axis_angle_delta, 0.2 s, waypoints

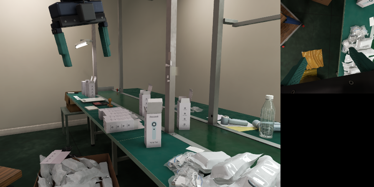R 509 322 398, 9 21 -97, 48 85 22, 99. Camera 777 -113 382, -29 94 -15, 95 30 0

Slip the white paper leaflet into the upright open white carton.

position: 3.2 5.0 -3.5; rotation: 0.70 -0.71 -0.05 9.2; gripper: 9.6
